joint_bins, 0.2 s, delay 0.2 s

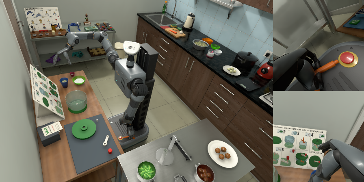R joints 63 112 -43 108 -69 57 -131, 529 -277 1055, 16 46 -87, 95 -32 1, 96, tips 17 -13 122, 29 106 123, 6 107 125, -18 107 121. L joints 15 3 -119 45 -154 74 7, 56 152 253, 0 1 -100, -13 -99 -1, 5, tips 17 -27 107, 25 -54 109, 6 -44 72, -13 -41 64. Torso joints 472. Base. Camera 697 1022 1892, -45 -60 -66, -86 50 12

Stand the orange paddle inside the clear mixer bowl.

128 128 128 128 128 128 128 255 128 128 128 128 128 128 128 128 128 128 128 128 129 129 128 132 129 130 129 0 128 128 128 128 128 128 128 128 126 128 128 126 128 128 128 128
